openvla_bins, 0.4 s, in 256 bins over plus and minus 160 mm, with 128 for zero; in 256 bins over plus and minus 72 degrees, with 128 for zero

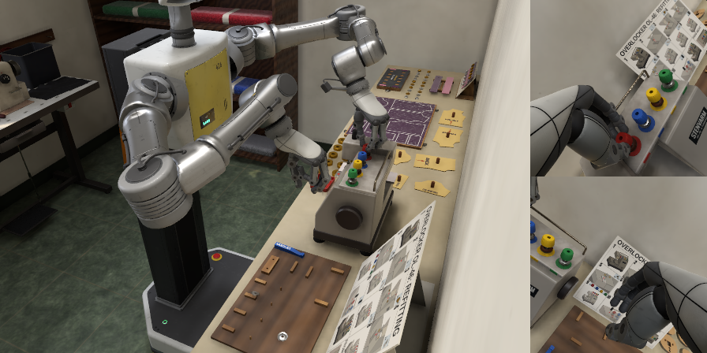R 102 18 1054, 4 83 55, 90 20 -38, 25, tips 15 30 135, 26 71 136, 7 71 135, -11 43 71. L 289 -91 1247, 4 83 56, -62 -42 67, 13, tips 16 -36 134, 26 -64 135, 6 -65 134, -11 -44 66. Base. Camera 894, -4 -83 -55

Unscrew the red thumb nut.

128 128 128 128 128 128 62 128 128 128 128 128 128 128 128 128 128 128 128 129 128 128 124 65 85 0 128 128 128 128 128 128 128 128 128 128 127 125 128 128 128
